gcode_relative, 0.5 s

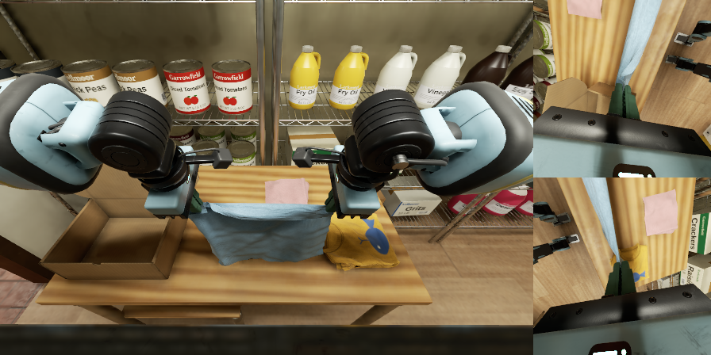R 365 -131 1112, 26 4 -96, 96 0 26, 2. L 365 144 1110, 26 -4 -96, -96 1 -26, 2. Base. Head 0 44. Camera 105 0 1439, 72 0 -69, 0 -100 0

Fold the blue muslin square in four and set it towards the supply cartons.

T1 G91 G1 X-49.1 Y-0.9 Z18.1 A-0.1 B8.0 C0.0 S0.0
T2 G91 G1 X-49.0 Y0.4 Z17.9 A0.2 B7.9 C0.4 S3.6
